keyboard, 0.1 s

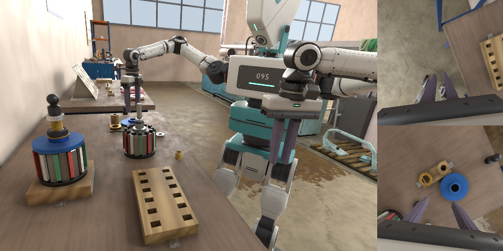R -269 308 1090, 0 100 -1, 34 0 94, 76. L 256 262 516, 0 100 0, -100 0 -8, 22. Base. Camera 419, 2 33 94, 100 -6 0

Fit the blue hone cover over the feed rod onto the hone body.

R> a6 f13 w17 e1
